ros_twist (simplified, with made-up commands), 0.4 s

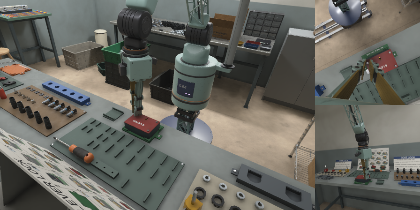R 715 20 916, 0 0 -100, 56 83 0, 14. Base. Camera 1242 420 1386, -72 -41 -56, -52 85 5

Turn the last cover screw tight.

twist: {linear: {x: 0.000, y: 0.001, z: -0.005}, angular: {x: 0.00, y: 0.00, z: 0.49}}
gripper: {position: 0.000}
cmd_vel: {linear: {x: 0.000, y: 0.000}, angular: {z: 0.000}}
